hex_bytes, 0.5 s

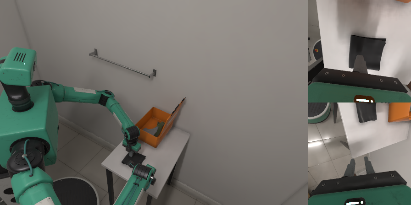R 67 902 499, 21 90 38, 43 -43 80, 30. L -48 1016 734, -1 100 -1, 87 0 -49, 0. Base. Camera 1063, 6 61 79, 99 -10 0

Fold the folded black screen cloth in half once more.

800800800800800800B9B804807876800800800FB2800800800
